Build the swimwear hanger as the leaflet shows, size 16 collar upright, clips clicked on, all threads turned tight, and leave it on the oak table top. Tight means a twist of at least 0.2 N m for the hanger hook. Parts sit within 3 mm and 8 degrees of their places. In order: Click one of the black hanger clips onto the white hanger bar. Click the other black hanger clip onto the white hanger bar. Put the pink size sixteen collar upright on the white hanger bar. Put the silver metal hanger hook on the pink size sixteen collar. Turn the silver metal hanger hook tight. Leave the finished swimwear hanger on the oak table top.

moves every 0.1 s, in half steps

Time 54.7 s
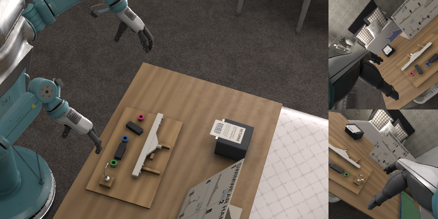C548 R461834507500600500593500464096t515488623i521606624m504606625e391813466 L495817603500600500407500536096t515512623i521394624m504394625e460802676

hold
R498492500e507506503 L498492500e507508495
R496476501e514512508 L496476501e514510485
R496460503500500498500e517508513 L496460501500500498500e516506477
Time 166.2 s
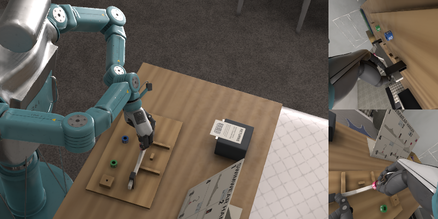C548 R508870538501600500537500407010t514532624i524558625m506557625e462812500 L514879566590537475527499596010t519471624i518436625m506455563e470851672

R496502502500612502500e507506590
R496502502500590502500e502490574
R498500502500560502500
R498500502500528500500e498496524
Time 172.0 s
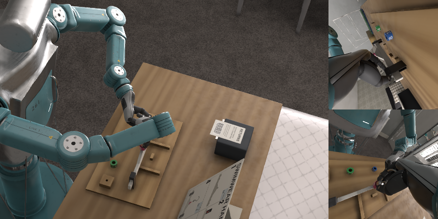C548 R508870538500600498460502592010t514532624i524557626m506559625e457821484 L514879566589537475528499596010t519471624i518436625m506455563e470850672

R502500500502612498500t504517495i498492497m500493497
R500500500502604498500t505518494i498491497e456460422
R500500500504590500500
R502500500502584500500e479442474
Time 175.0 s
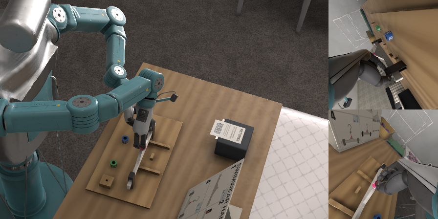C548 R507870538500600500469500405012t516531625i524559626m506559625e462812516 L514879566589537475528499596010t519471624i518436625m506455563e470851672

R500502500500498500500t500498500i499502500m500502500
R502500500500490502500t500498500i499502500m500503500
R502500500500476502500t500495500i500506500m500505500
R502500500500444500500t500493499i500511499m500508500e499494456
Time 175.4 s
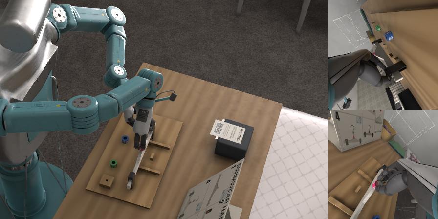C548 R508870538500600500474500403017t515529625i523561626m506562625e462811515 L514879566589537475528499596010t518471624i518436625m506455563e470851672

R500502498500410500500t500496499i500508499m500507500e498500426
R500502498500390500500e493498408
R502500500500384500500
R502498500502382500500e480492404
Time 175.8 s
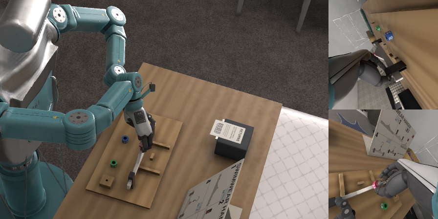C548 R508870538500600499548499412030t515524624i524570625m506569625e461810498 L514879566589537475528499596010t518471624i518436625m506455563e470851672

R500500500502382502500i500499500
R500502500502382502500
R500502500500382500500e458492408
R500502500500382500500
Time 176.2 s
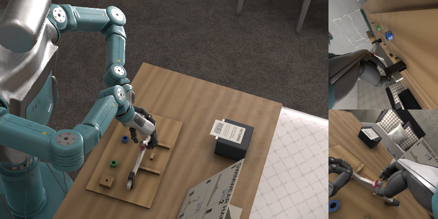C548 R508870538500600500595500469030t515524624i524569625m506569625e454809477 L514879566589537475528499596010t518471624i518436625m506455563e470851672

R500500500502384502500
R502500500502396502500e467504449
R504500500502410502500
R504500500502418502500
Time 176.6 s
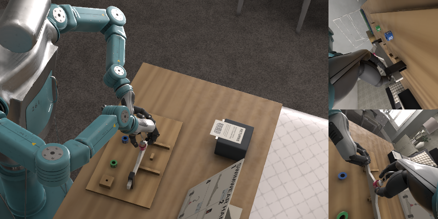C548 R507870538500600499585501553030t515524624i524569625m506569625e447809466 L514879566589537475528499596010t519471624i518436625m506455563e470851672

R502500500502420502500 Lt506472489
R502500500502422500500
R502502500502420500500
R502502500500412500500
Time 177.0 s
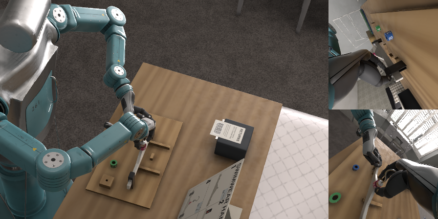C548 R508870538500600499543501590030t515524624i524569625m506569625e448816467 L514879566589537475528499596010t519471624i518436625m506455563e470851672

R500502502500402500500
R500502502500392500500
R500502500500386500500
R500500502500398500500
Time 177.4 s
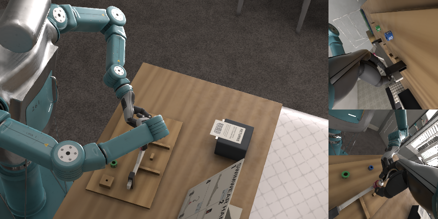C548 R508870538500600500470500595030t515524624i524569625m506569625e457822483 L514879566589537475528499596010t519471624i518436625m506455563e470851672

R498500502500422500500
R498500500498452500500
hold
hold
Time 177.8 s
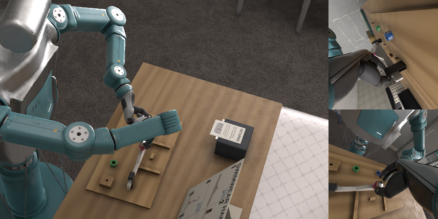C548 R507870539499600501436499577030t515524624i524569625m506569625e461822497 L514879566589537475528499596010t519471624i518436625m506455563e470851672

hold
hold
Rt500502500i500496500m500497500
Rt500504500i500495500m500495500
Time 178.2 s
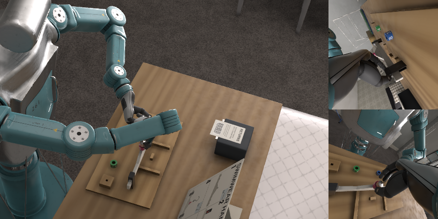C548 R507870539500600500436500577027t515525624i524567625m506568625e461821497 L514879566589537475528499596010t519471624i518436625m506455563e470851672

R504500500498500498500i500495500
Ri500495500m500495500
Rt500503500i500495500m500495500
Ri500495500m500495500
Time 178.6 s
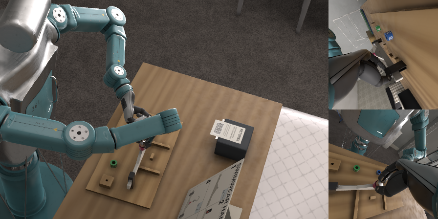C548 R508870538500600499436501577017t516529624i524561625m506561625e461821498 L514879566589537475528499596010t519471624i518436625m506455563e470851672

Rt500503500i500495500m500495500
Rt500503501i500495500m500495500
Rt500499501i500500499m500495500
Rt500503499i499497499m500499499
Rt501510497i499494498m500497498
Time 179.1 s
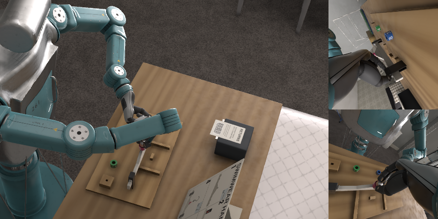C548 R508870539500600499436501577014t516529625i524559625m506558626e461821498 L514879566589537475528499596010t519471624i518436625m506455563e470851672

R502502498500502500500t501512496i499493498m500496497
R502502500500518500500e495496474
R502500500500540500500t501511497i499492498m500494498
R502500500500574500500t501512497m499493498
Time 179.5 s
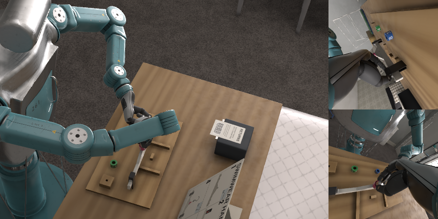C548 R508870538500600499447501585011t515532624i524557626m507558625e460821492 L514879566589537475528499596010t519471624i518436625m506455563e470851672

R502502500500600500500t502513496i498492497m499493497
R500502498502612498500t503515495m499492496e448492387
R500500498502610498500t504516495i498492497
R500500498502600498500e461454436
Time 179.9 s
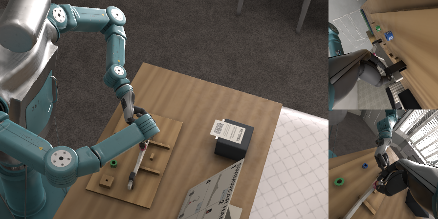C548 R508870538500600498519502598010t514532624i524557625m506557625e451819471 L514879566589537475528499596010t519471624i518436625m506455563e470850672

R502500500502588500500i498491497
R502500500502582500500
R500502500502578500500
R498502500502578498500e498482500
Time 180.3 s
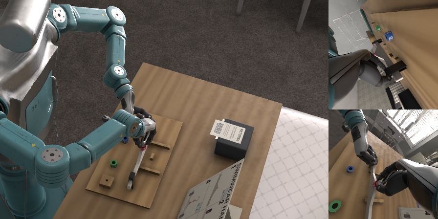C548 R508870538500600498567501574010t514532624i525557625m506557625e447809466 L514879566589537475528499596010t519471624i518436625m506455563e470851672

R500500500500580500500
R502502500500592500500
R502502500500604498500
R502500500502612498500
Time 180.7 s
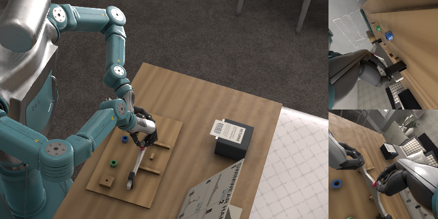C548 R508870538500600499599500512010t514532624i525557625m506557625e450809471 L514879566589537475528499596010t519471624i518436625m506455563e470850672

R502500500500614498500e545500582
R502502500500616500500
R500502500500618500500t505516495e538510599
R498502500498618500500e531506601
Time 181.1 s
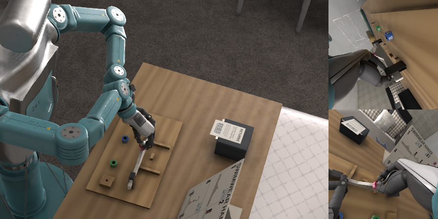C548 R508870538500600500576500435010t514532624i525556625m506557625e459810488 L514879566589537475528499596010t519471624i518436625m506455563e470851672

R498502500498616500500
R500500502500616500500
R498502500500614500500e512516593
R498502502500594500500e504494578
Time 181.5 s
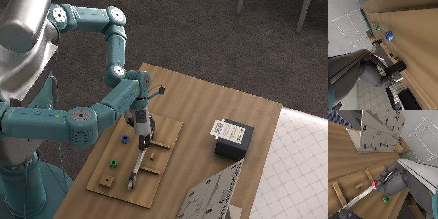C548 R508870538501600500513500401010t515532624i525557625m506557625e463814508 L514879566589537475528499596010t519471624i518436625m506455563e470851672

R500500502500570500500e500488560
R500500500500538500500t505516495i497490496m500493497
R500500500500514500500
hold
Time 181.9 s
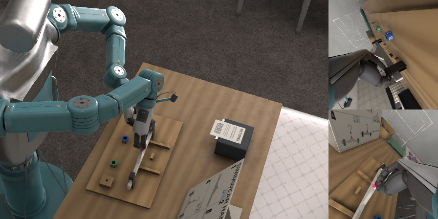C548 R508870538500600499470500405010t515532624i524557625m506557625e462812516 L514879566589537475528499596010t519471624i518436625m506455563e470851672

hold
Rt503509497i499495498m500496498
Rt500501500i500499500m500499500
Rt500499500i500501500m500501500
R502502500500498500500t500499500i500501500m500502500
R502502500500490500500t500498500i500502500m500502500
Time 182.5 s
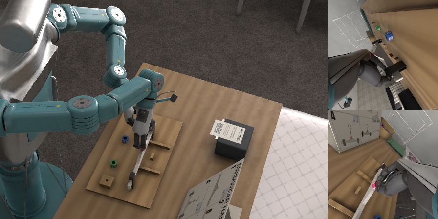C548 R508870538501600499470500405014t515530624i525558626m506558625e462812515 L514879566589537475528499596010t519471624i518436625m506455563e470851672

R500502500500474500500t500498500i500503500m500503500
R502502500500440502500t500492500i500511500m500511500e499494454
R502500500500408502500t500494500i499510500e497498428
R502500500500390500500t500498500m500507500e493504410
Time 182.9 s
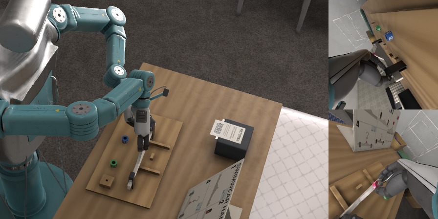C548 R508870538500600500500500400025t515525624i525565626m506565625e462812507 L514879566589537475528499596010t519471624i518436625m506455563e470851672

R502500500500384500500i499502500
R502500502500382500500t500501500
R502500502502382500500
R500500502502382502500
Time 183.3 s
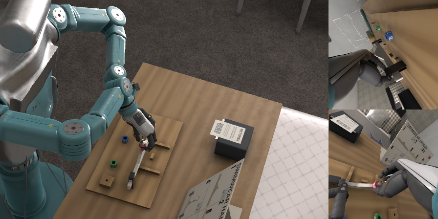C548 R508870538501600500582499442030t515524624i524570626m506570625e458810487 L514879566589537475528499596010t519471624i518436625m506455563e470851672

R500500500500382502500e456492404
R500500500500382502500
R498502500502384502500e457500430
R500502500502396502500
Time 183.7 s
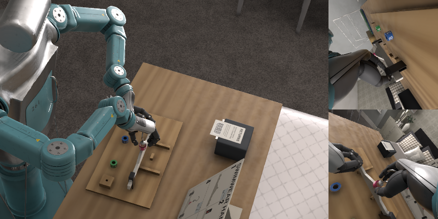C548 R508870538499600499599501513030t515524624i524570626m506570625e450809469 L514879566589537475528499596010t519471624i518436625m506455563e470850672

R502500500502410500500
R504500500502418500500
R504500500502422502500
R502500500502422502500
